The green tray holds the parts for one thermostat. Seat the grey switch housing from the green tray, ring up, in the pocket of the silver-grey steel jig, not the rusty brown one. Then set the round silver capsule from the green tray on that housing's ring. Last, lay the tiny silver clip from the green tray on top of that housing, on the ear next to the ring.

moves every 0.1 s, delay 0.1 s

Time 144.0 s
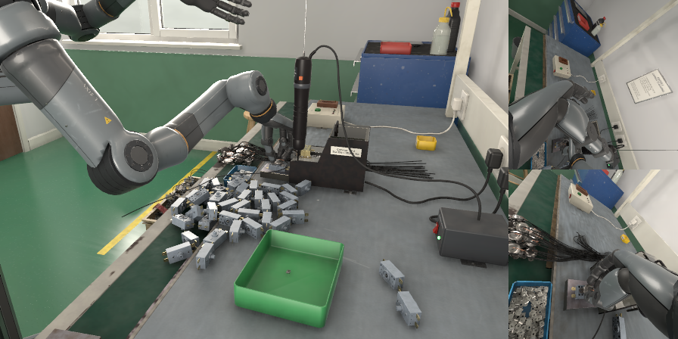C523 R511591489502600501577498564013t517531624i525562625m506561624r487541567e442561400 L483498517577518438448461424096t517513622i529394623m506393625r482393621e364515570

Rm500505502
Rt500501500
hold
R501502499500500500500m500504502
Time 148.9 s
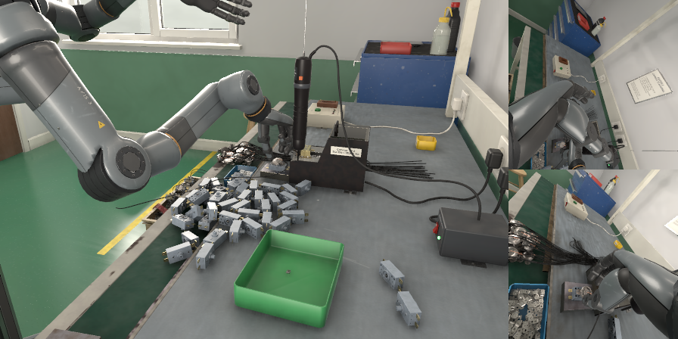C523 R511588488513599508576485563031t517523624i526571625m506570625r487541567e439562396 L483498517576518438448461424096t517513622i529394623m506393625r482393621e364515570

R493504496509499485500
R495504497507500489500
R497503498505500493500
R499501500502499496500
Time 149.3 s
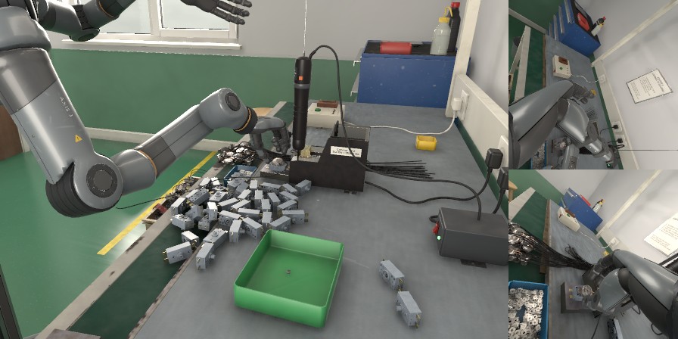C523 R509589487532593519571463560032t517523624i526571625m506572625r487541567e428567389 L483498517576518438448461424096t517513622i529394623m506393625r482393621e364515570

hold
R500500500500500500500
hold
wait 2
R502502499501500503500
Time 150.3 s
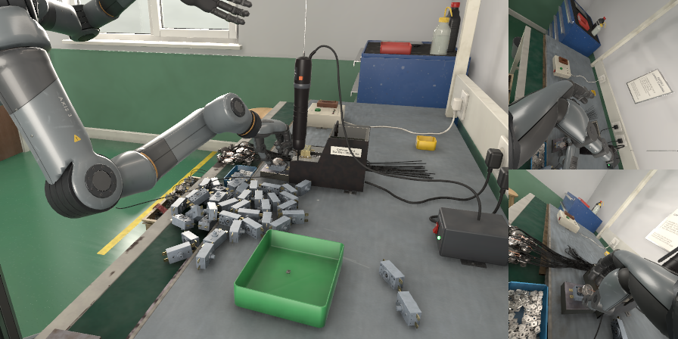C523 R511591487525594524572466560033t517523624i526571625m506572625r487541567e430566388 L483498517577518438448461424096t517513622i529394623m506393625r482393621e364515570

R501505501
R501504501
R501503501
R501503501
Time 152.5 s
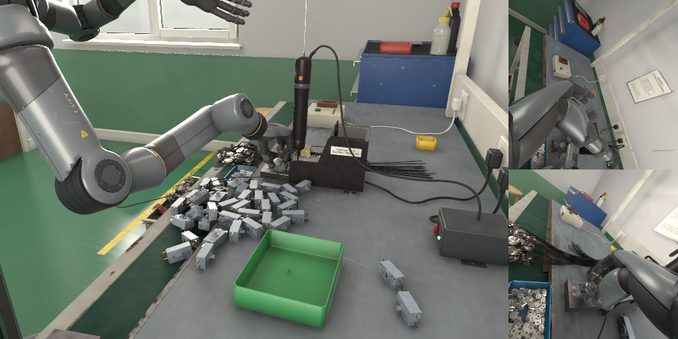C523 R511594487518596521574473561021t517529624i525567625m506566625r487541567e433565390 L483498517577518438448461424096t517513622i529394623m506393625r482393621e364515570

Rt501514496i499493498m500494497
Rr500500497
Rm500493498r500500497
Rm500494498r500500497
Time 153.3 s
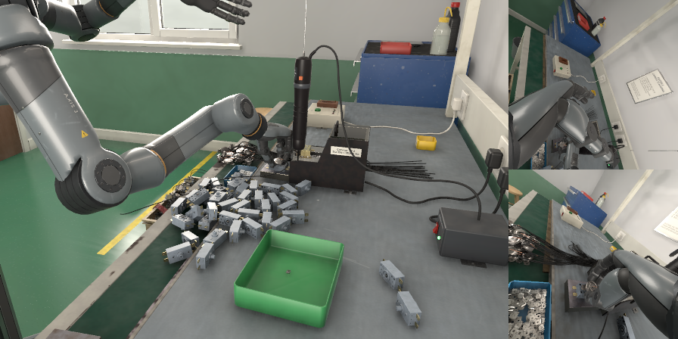C523 R511594487518596521574473561018t517531623i525566625m506565624r487541560e433565390 L483498517577518438448461424096t517513622i529394623m506393625r482393621e364515570

R500495501497500502500
R499494501496500503500r500501498
R499491502495500503500
R499490502494499504500
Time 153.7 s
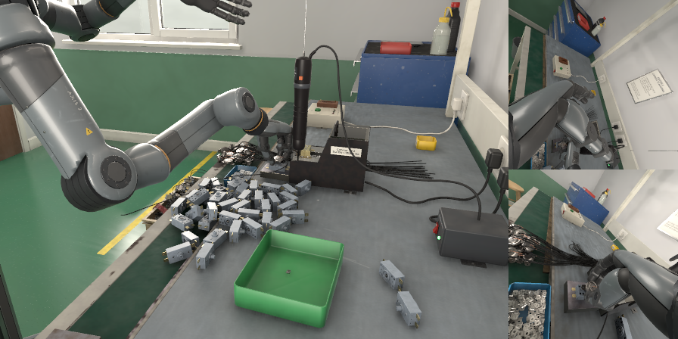C523 R511592488515597517575477562018t517531624i525566625m506565624r487542557e435564391 L483498517577518438448461424096t517513622i529394623m506393625r482393621e364515570

R498490502494498504500
R498490502494497504500
R498491501494496504500
R499493500495494504500
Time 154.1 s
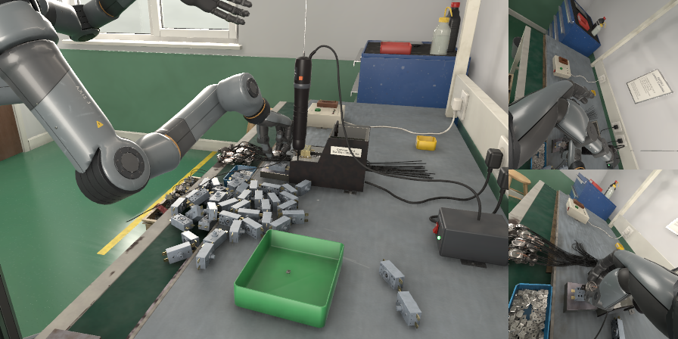C523 R510587488508599508574488566018t517531624i525566625m506565624r486542556e442561394 L483498517577518438448461424096t517513622i529394623m506393625r482393621e364515570

R499495500497492503500
R500497500498491501500
R500498500499491501500
R500499500500491501500
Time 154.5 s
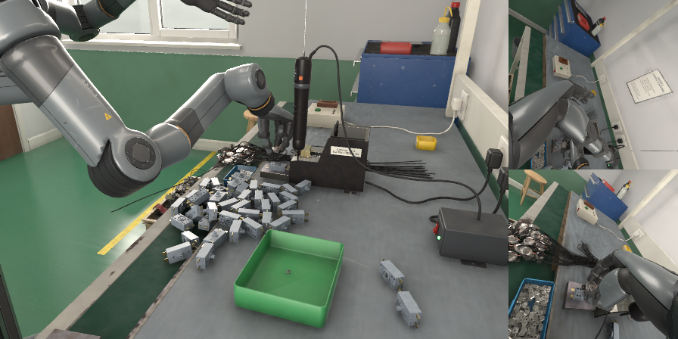C523 R509586488504600504566494575018t517531624i525566625m506565624r486542556e446558393 L483498517577518438448461424096t517513622i529394623m506393625r482393621e364515570

R500500499501491501500
R500501499501492501500
R501501499502494500500
R501502499502495499500
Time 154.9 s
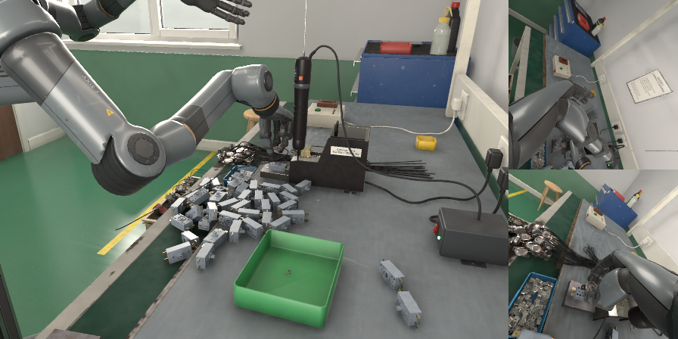C523 R509586488503600505557494582018t517531624i525566625m506565624r486542556e447556392 L483498517577518438448461424096t517513622i529394623m506393625r482393621e364515570

R500503499502497499500
R500502499502498498500
hold
hold
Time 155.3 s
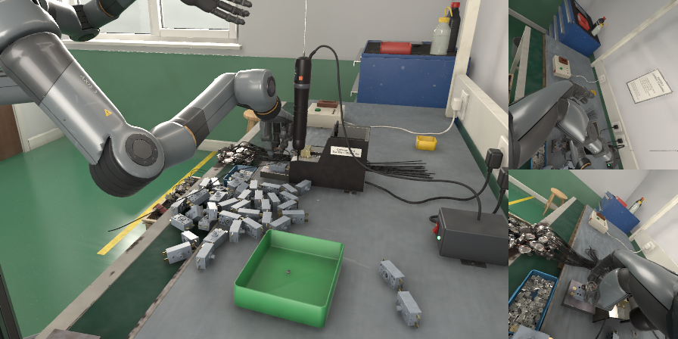C523 R509587488505600509552490585018t517531624i525566625m506565624r486542556e447557389 L483498517577518438448461424096t517513622i529394623m506393625r482393621e364515570

hold
hold
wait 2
R500502500501500499500
R501504500502500498500
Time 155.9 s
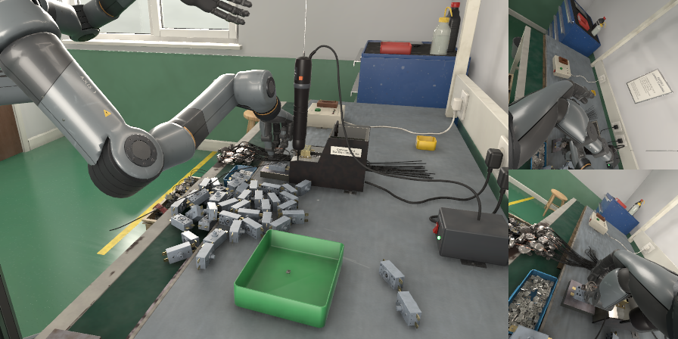C523 R509587488505599509552490585018t517531624i525566625m506565624r486542556e446557389 L483498517577518438448461424096t517513622i529394623m506393625r482393621e364515570

R501506499503500497500
R501507499503500496500
R501507499504500496500
R501507499504499496500
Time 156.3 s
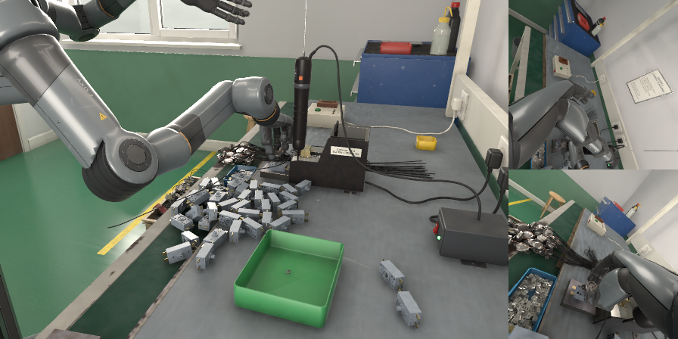C523 R510589488510599513551484584018t517531624i525566625m506565624r486542556e443558388 L483498517577518438448461424096t517513622i529394623m506393625r482393621e364515570

R501506499503499497500
R501506499502500498500
R501504500
R500503500
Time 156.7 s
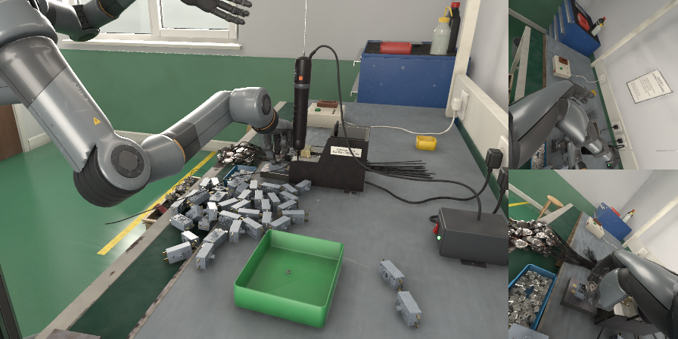C523 R511592488513598517550478584018t517531624i525566625m506565624r486542556e441560387 L483498517577518438448461424096t517513622i529394623m506393625r482393621e364515570

hold
hold
hold
R500501499
hold
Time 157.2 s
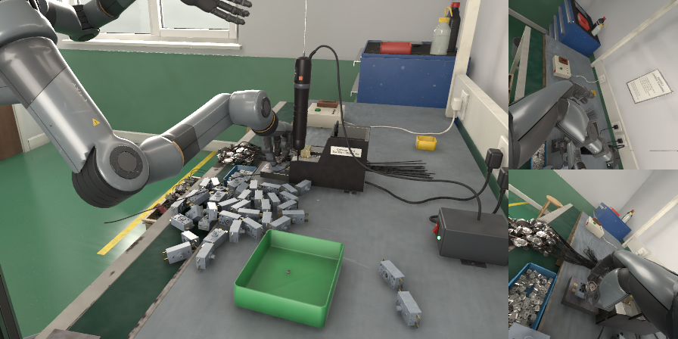C523 R511593488513598517550478584018t517531624i525566625m506565624r486542556e441560387 L483498517577518438448461424096t517513622i529394623m506393625r482393621e364515570

R500502499
hold
hold
hold
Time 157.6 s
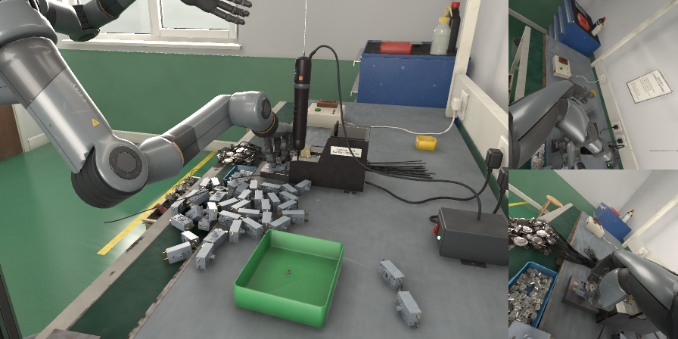C523 R511593488513598517550478584018t517531624i525566625m506565624r486542556e441560387 L483498517577518438448461424096t517513622i529394623m506393625r482393621e364515570

hold
R500501500
hold
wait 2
Rt501506499i500496499m500497499
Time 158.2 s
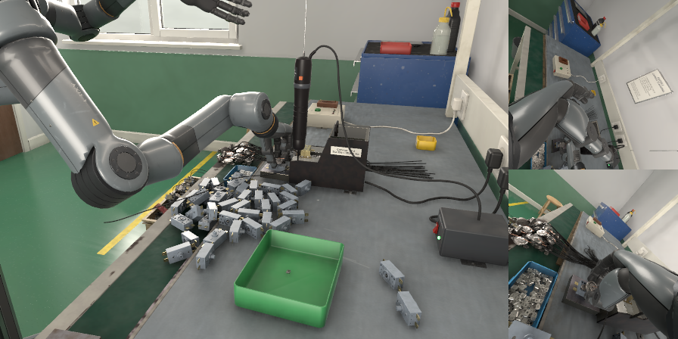C523 R511594488513598517550478584018t517531623i525566625m506565624r486542556e441560387 L483498517577518438448461424096t517513622i529394623m506393625r482393621e364515570

Rt501500500i500499500m500499500
Rt500499500i500501500m500501500
Rt500499500i500502500m500502500
Rt500499500i500503500m500503500
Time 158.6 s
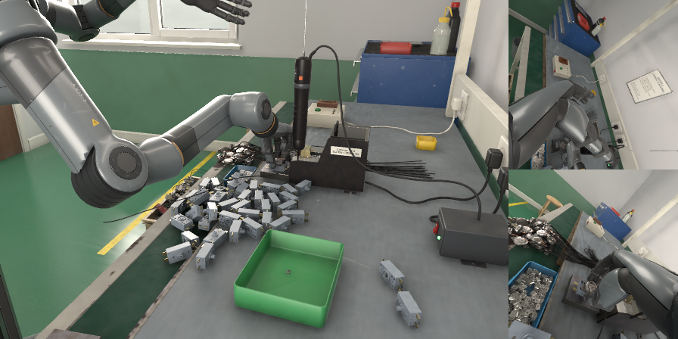C523 R511594488513598517550478584022t517529624i525568625m506567625r486542556e441560387 L483498517577518438448461424096t517513622i529394623m506393625r482393621e364515570

Rt500498500i500503500m500503500
Rt500496500i500503500m500503500
Rt500495500i500501500m500501500r500499502
Rr500499505
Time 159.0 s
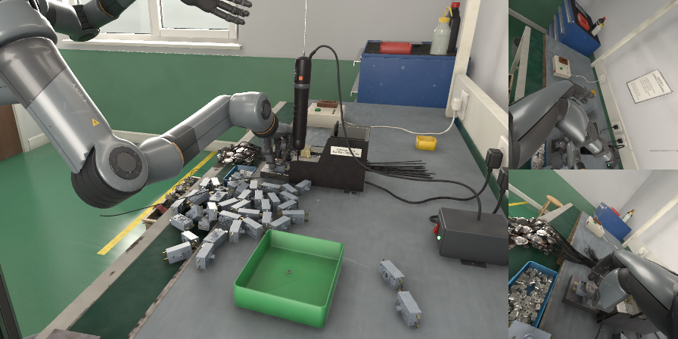C523 R511594488513598517550478584029t517525624i526571625m506570625r487542557e441560387 L483498517577518438448461424096t517513622i529394623m506393625r482393621e364515570

Rr500500506
Rr500499506
Rr500499505
Rr500499504
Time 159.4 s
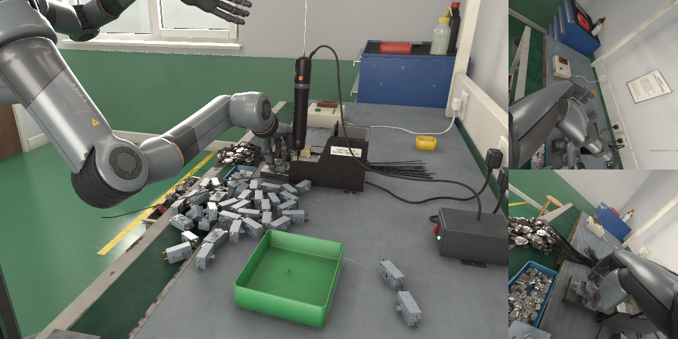C523 R511594488513598517550478584030t517523624i526571625m506570625r487541564e441560387 L483498517577518438448461424096t517513622i529394623m506393625r482393621e364515570

hold
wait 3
R499498500
R499495500
R499492499
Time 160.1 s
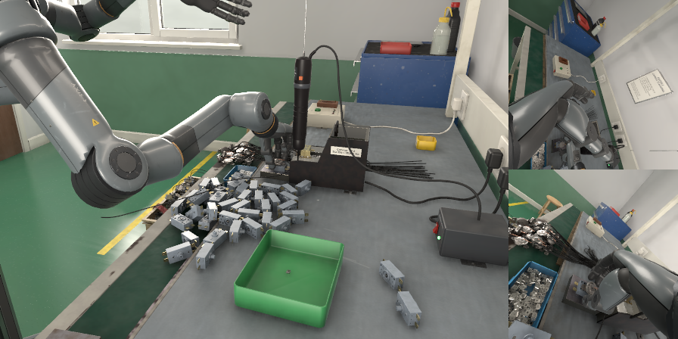C523 R511593488513598517550478584030t517523624i526571625m506570625r487540566e441560386 L483498517577518438448461424096t517513622i529394623m506393625r482393621e364515570

R499490499
R497488499
R496486499
R494486499
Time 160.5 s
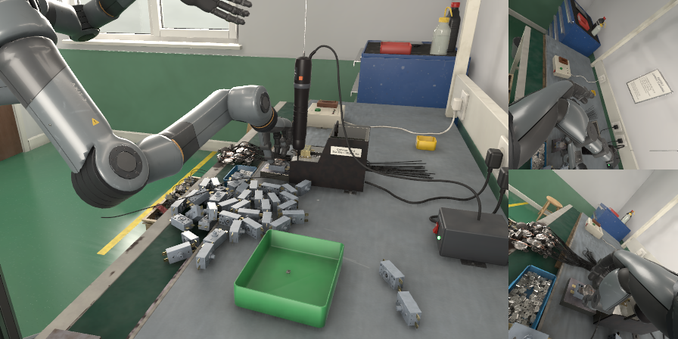C523 R510589487513598517550478584030t517523624i526571625m506570625r487540566e441559386 L483498517577518438448461424096t517513622i529394623m506393625r482393621e364515570

R493487499
R493489498
R494492498
R497496499
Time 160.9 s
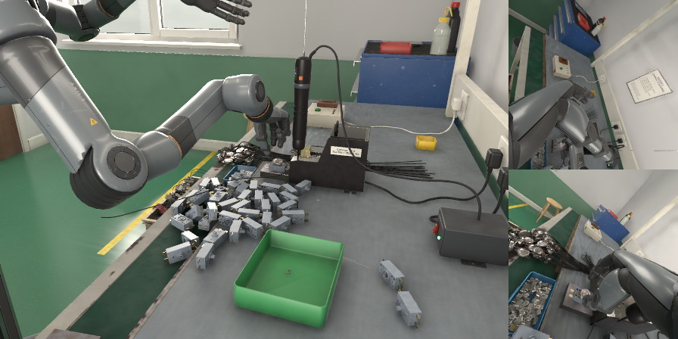C523 R507583486513598517550478584030t517523624i526571625m506570625r487540566e441559384 L483498517577518438448461424096t517513622i529394623m506393625r482393621e364515570

R499498499
hold
R500500500
hold
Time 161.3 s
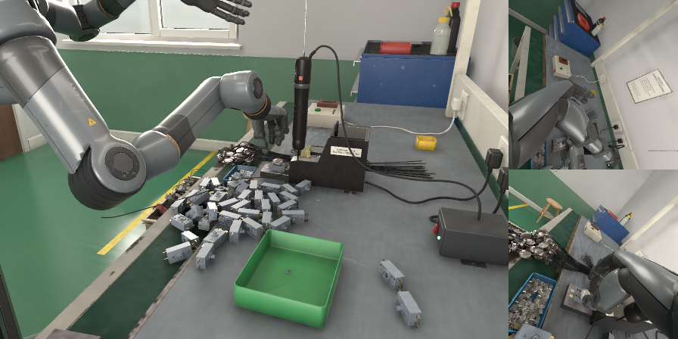C523 R506583486513598517550478584030t517523624i526571625m506570625r487540566e441559384 L483498517577518438448461424096t517513622i529394623m506393625r482393621e364515570

Rt500496500i501505501m500497498
Rt500485501i502516502m500484486
Rt500473500i502524501m500476470
Rt500470498i503528498m500479461
Rt500478497m500491470
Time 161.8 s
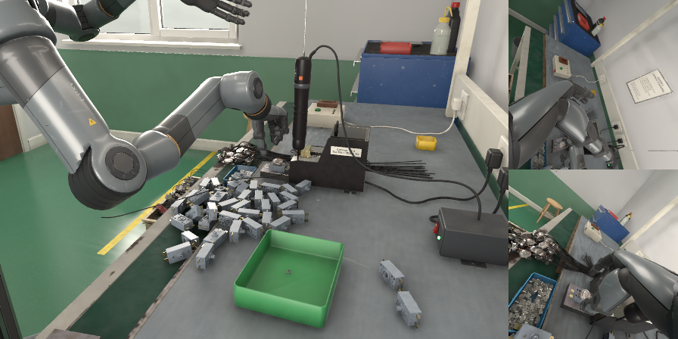C523 R506583486513598517550478584050t517504625i528591627m506549602r487540566e441559384 L483498517577518438448461424096t517513622i529394623m506393625r482393621e364515570

Rm500498481
hold
Rm500500496
R499500499t500502501i500497501
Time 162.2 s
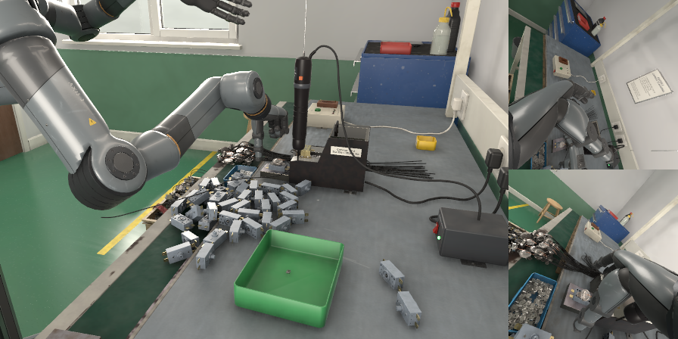C523 R506583486513598517550478584070t517488622i529604624m506544577r487540566e441559384 L483498517577518438448461424096t517513622i529394623m506393625r482393621e364515570

R496497497t500507502i499492501
R493493492t500512502i499489501
R487487485t500513501i499490499
R481482478500501500500i499491494
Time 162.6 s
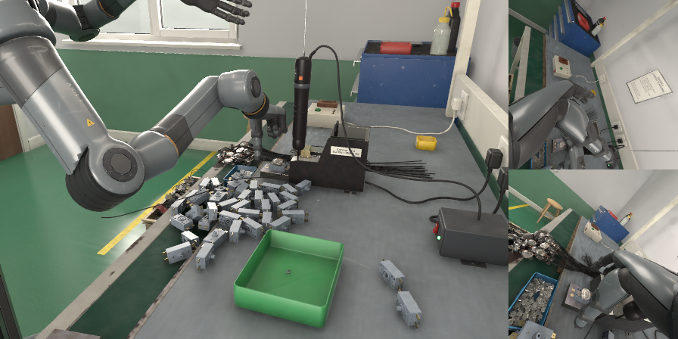C523 R504581484514598517550478584057t517495624i528593626m506544575r487540566e439559380 L483498517577518438448461424096t517513622i529394623m506393625r482393621e364515570

R480480468499508497500i499490489
R483482461498516493500t500503495i499489485
R490487459497522490500t500507489i499490489
R494490460496525489500t500511485i499490495
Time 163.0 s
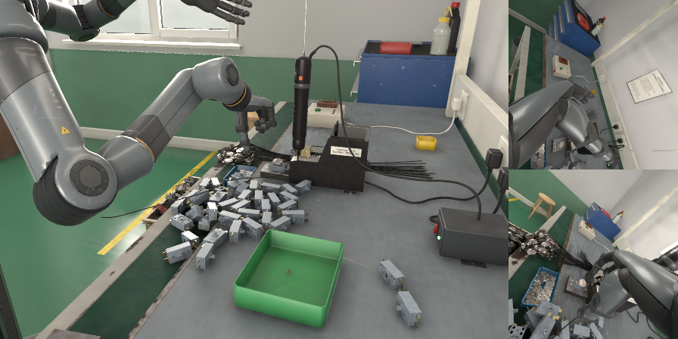C523 R497573470523597513561475575039t517505622i527578612m506544575r487540566e427561371 L483498517576518438448461424096t517513622i529394623m506393625r482393621e364515570

R497493462496526489500t500510488i499490499
R498494463496526489500t500510493i499489500e472507498
R499494462496527488500t500510498i499495500
R499494462496527488500t500511499i500496500
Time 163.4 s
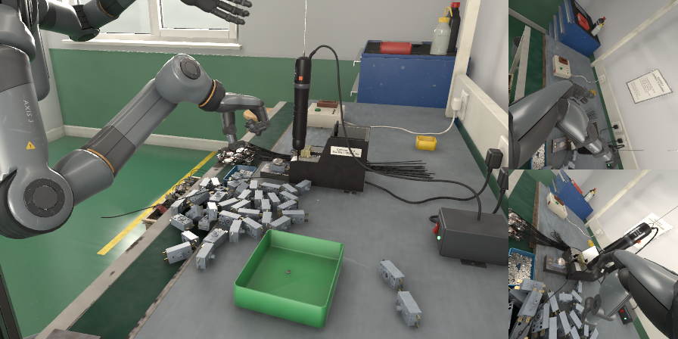C523 R496569452540592496581467549020t517519608i526566609m506544575r487540566e414565370 L483498517576518438448461424096t517513622i529394623m506393625r482393621e364515570

R500496460496527490500t500509500
R503499457498527493500t501497499i500497499m500500499
R508505453501527499500t500496500i500499500e488504505
R513512449505527506500t500501500e492504508
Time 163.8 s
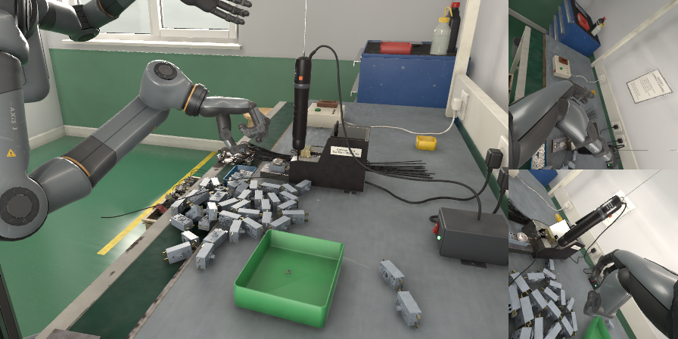C523 R497568434545586476589458516012t518525608i525563609m506544575r487540566e406566371 L483498517577518438448461424096t517513622i529394623m506393625r482393621e364515570

R516517448509525511500t500503500e494504511
R517521449511523514500t500505500e497505512
R518523449512522515500t500501499i500499499
R518523449512521514500t500503499i500497498m500500498r500500498
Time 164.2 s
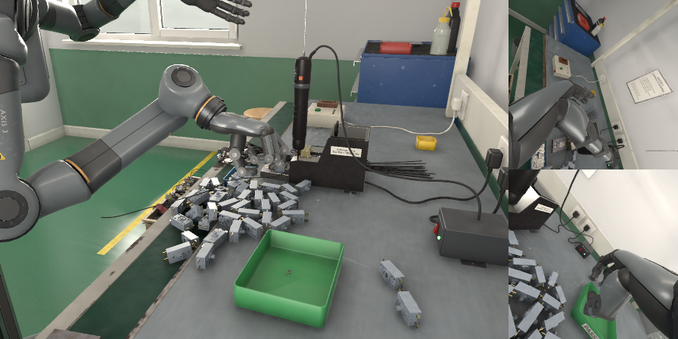C523 R503576412521595477594474478009t518528608i525563609m506544574r487540566e404568376 L483498517577518438448461424096t517513622i529394623m506393625r482393621e364515570

R517524449512520514500t500499500i500499500m500500501r500500501
R516525450511518513500t500502500i500498500m500500499r500500499
R512526459506512508500i500502501m500500501r500500501
R508526469502505503500t500501500e499498492
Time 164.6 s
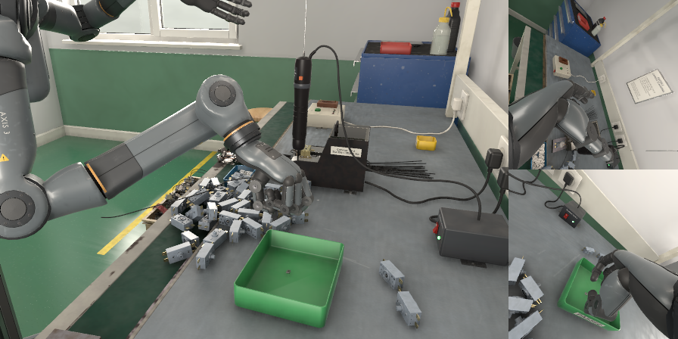C523 R509586391497600492587498451007t518529607i525561608m506544574r487540566e408569380 L483498517577518438448461424096t517513622i529394623m506393625r482393621e364515570

R504520479m500500501
R502512487
R501505495500500500500
R500502499
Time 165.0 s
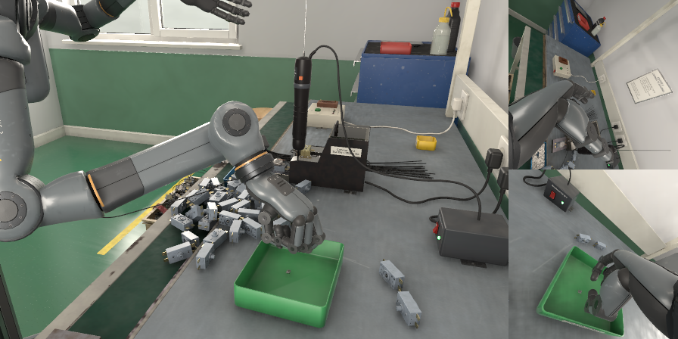C523 R510593383496600492586500449007t518530607i525563609m506544575r487540567e407569377 L483498517577518438448461424096t517513622i529394623m506393625r482393621e364515570

hold
hold
hold
R499505500501501499500
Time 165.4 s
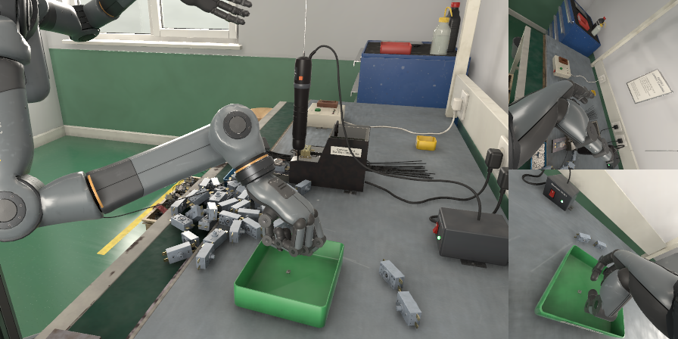C523 R510594383495600493586500449007t518529607i525563609m506544575r487540567e407569377 L483498517577518438448461424096t517513622i529394623m506393625r482393621e364515570

R499511500503501498500
R498516501505500497500
R498518501505500497500
R499516500504500498500
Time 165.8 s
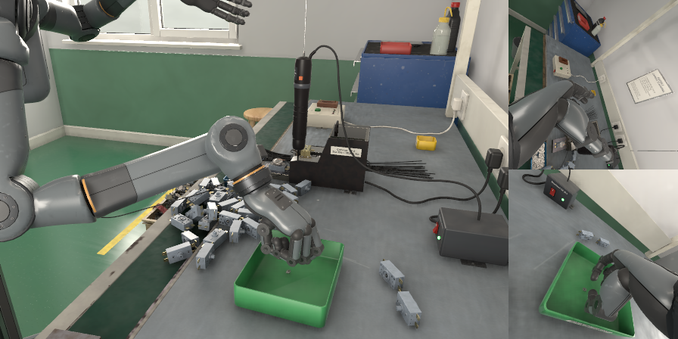C523 R510600384499600498586500448007t518529607i525563609m506544575r487540567e403569378 L483498517577518438448461424096t517513622i529394623m506393625r482393621e364515570

R499512500
R500508500
R500507500
R500504500500500499500
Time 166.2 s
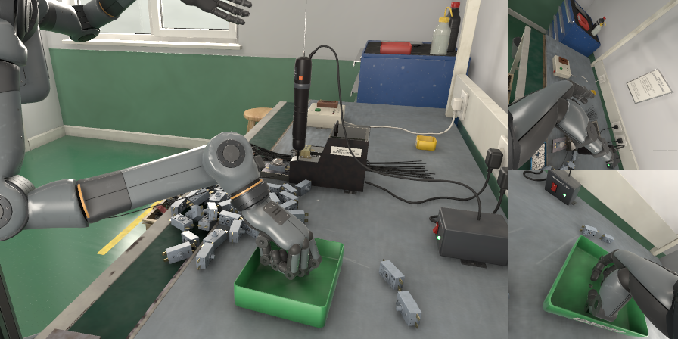C523 R510604383499600500586501448007t518529607i525563609m506544575r487540567e401569378 L483498517577518438448461424096t517513622i529394623m506393625r482393621e364515570

hold
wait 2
R500501500
hold
hold
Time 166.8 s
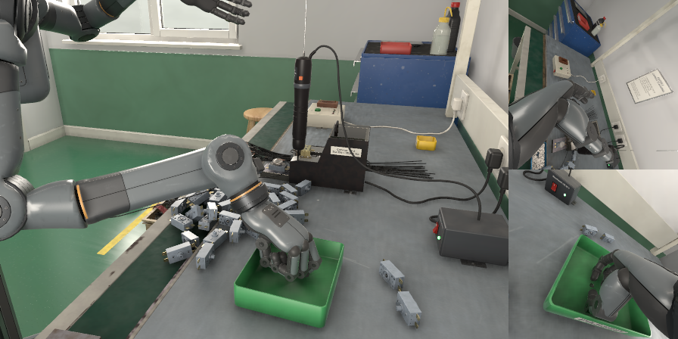C523 R510605384500600500586500448007t518530607i525563609m506544575r487540567e401569378 L483498517577518438448461424096t517513622i529394623m506393625r482393621e364515570

Rt500505500i500495500
hold
R500501500i500495500
Rt500502500i500495500
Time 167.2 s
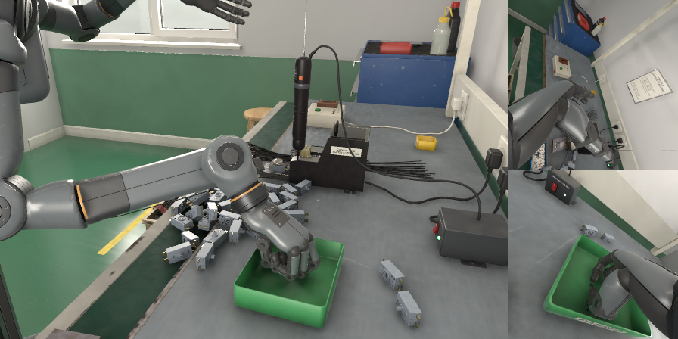C523 R510605384500600500586500448002t518533607i525559609m506544575r487540567e401569378 L483498517577518438448461424096t517513622i529394623m506393625r482393621e364515570

Rt500502500i500495500
Ri500495500
Rt500503500i500496500
Rt500503500
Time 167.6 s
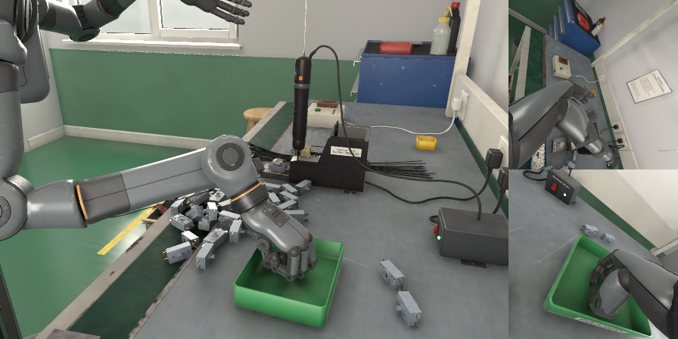C523 R510605384500600500586500448000t518536607i525553608m506544575r487540567e401569378 L483498517577518438448461424096t517513622i529394623m506393625r482393621e364515570

Rt500499500i500499500
Rt500502499i500498498m500500498r500500499
Ri500497498m500500497r500500497
Rt500504499i500496498m500500497
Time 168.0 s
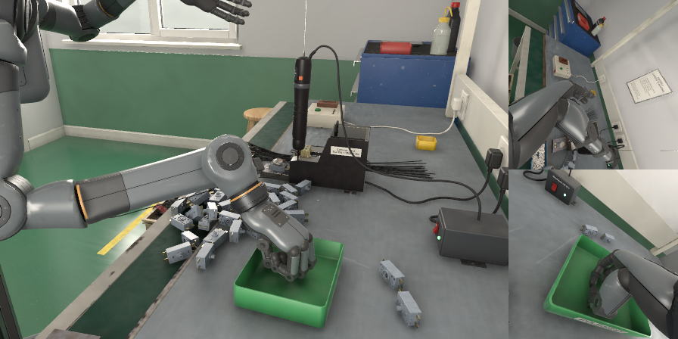C523 R510605384500600500586500448000t518536607i524552609m506544574r487540566e401569378 L483498517577518438448461424096t517513622i529394623m506393625r482393621e364515570

Rm500500497r500500497
Rm500500497r500500497
Rm500500497r500500497
hold
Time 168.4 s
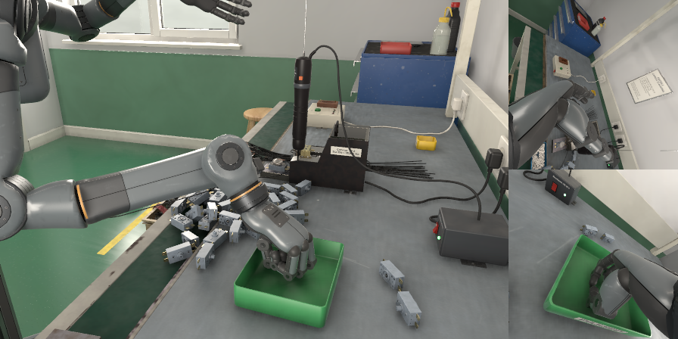C523 R510605384500600500586500448000t517536607i524552609m506544570r487541562e401569378 L483498517577518438448461424096t517513622i529394623m506393625r482393621e364515570

Rm500500497r500500497
R500499500
R500495500
R500492500m500501498r500501499
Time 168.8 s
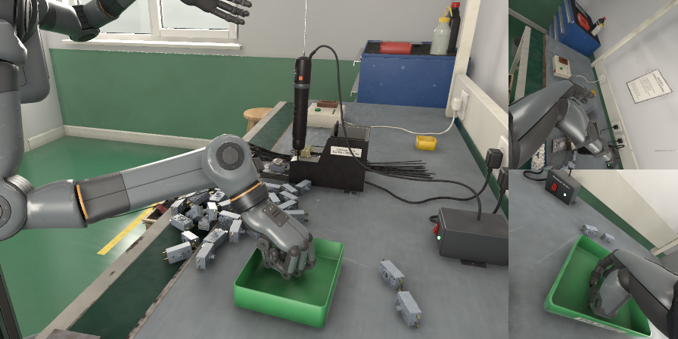C523 R509604384500600500586500448000t517536608i524552609m506544566r487541559e401569378 L483498517577518438448461424096t517513622i529394623m506393625r482393621e364515570

R500490500
R501489500
R501487499
R500485499
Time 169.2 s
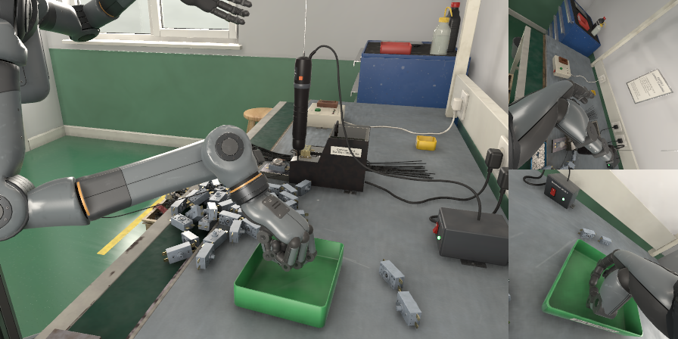C523 R510599384500600500586500448000t517536608i524552609m506545565r487541558e402569378 L483498517577518438448461424096t517513622i529394623m506393625r482393621e364515570

R500484500
R500486500
R500488500
R500492500e503498497
